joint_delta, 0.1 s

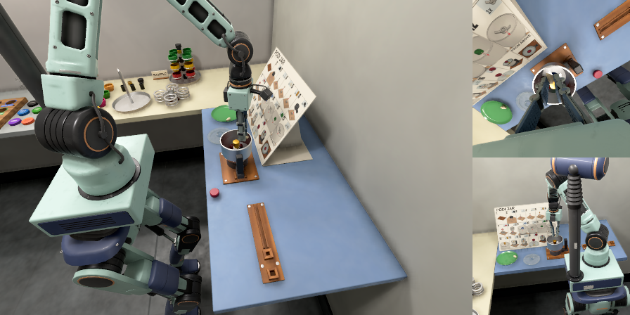R joints -66 30 -48 119 33 44 18, 400 186 951, 0 0 -100, -34 -94 -1, 15. Torso joints 388. Base. Camera 320 -415 1435, 6 71 -70, 99 -14 -5

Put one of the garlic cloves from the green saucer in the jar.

R526517532503517476457498 B500500500
